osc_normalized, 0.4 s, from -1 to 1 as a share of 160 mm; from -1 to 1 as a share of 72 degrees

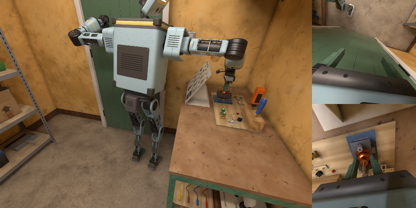R 261 -600 111, 0 -1 -100, 98 21 0, 35. L 192 515 368, 1 0 -100, -26 96 0, 110. Base. Camera -931 -560 602, 77 37 -52, 45 -90 1

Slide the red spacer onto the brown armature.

[-0.023, -0.013, 0.391, -0.006, -0.002, 0.000, 0.36, 0.000, 0.000, 0.000, 0.000, 0.000, 0.000, -1.00, 0.000, 0.000, 0.000]
